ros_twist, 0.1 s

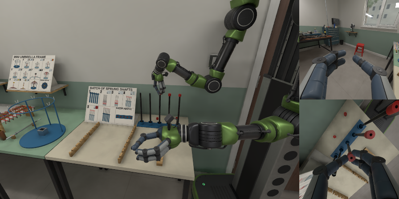R 506 -287 999, -11 1 -99, -58 81 7, 5, tips 0 -9 142, 12 15 146, -12 11 146. L 603 331 1045, 87 49 -8, 49 -87 -3, 16, tips 0 17 146, 12 -16 147, -12 -16 146. Base. Camera 562 679 1364, 1 -92 -40, -100 -1 -2

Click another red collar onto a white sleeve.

right_twist: {linear: {x: 0.000, y: 0.000, z: 0.000}, angular: {x: 0.00, y: 0.00, z: 0.00}}
right_gripper: {position: 0.000}
right_thumb: {thumb_x: 0.000, thumb_y: 0.000, thumb_z: 0.000}
right_index: {index_x: 0.000, index_y: 0.000, index_z: 0.000}
right_middle: {middle_x: 0.000, middle_y: 0.000, middle_z: 0.000}
left_twist: {linear: {x: 0.000, y: 0.000, z: 0.000}, angular: {x: 0.00, y: 0.00, z: 0.00}}
left_gripper: {position: 0.016}
left_thumb: {thumb_x: 0.000, thumb_y: 0.000, thumb_z: 0.000}
left_index: {index_x: 0.000, index_y: 0.000, index_z: 0.000}
left_middle: {middle_x: 0.000, middle_y: 0.000, middle_z: 0.000}
cmd_vel: {linear: {x: 0.000, y: 0.000}, angular: {z: 0.00}}
